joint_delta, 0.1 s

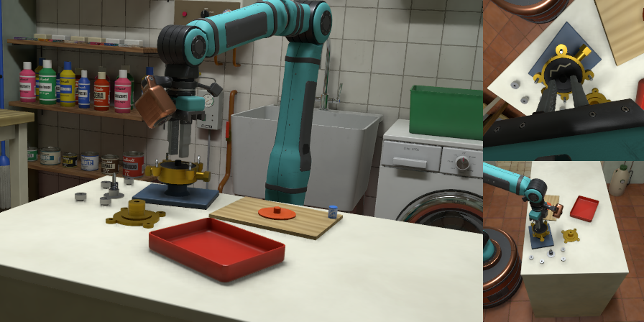R joints 1 -12 115 0 77 11, 529 -10 108, 0 0 -100, 22 98 0, 26. Camera 1495 763 351, -83 -52 -21, -54 84 6

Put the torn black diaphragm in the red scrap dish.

R500502515500483500500
